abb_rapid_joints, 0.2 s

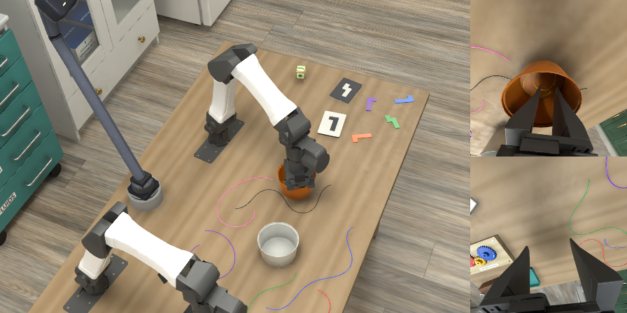R joints 1 25 75 81 90 2, 398 -293 917, -1 0 -100, 2 100 0, 75. L joints 13 13 109 53 91 -42, 367 261 839, 9 -1 -100, 81 58 7, 26. Camera 928 -766 2318, -39 52 -76, 84 54 -7
T_ROB_R: MoveAbsJ [0.8,25.2,74.6,80.5,89.9,2.1], vmax, fine, tool0;
T_ROB_R: g_MoveTo 75.0;
T_ROB_L: MoveAbsJ [13.2,12.8,108.8,53.2,90.8,-41.7], vmax, fine, tool0;
T_ROB_L: g_MoveTo 26.0;

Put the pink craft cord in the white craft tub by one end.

T_ROB_R: MoveAbsJ [1.5,25.0,75.4,80.2,89.9,0.7], vmax, fine, tool0;
T_ROB_L: MoveAbsJ [13.2,12.8,107.5,55.6,90.8,-41.7], vmax, fine, tool0;
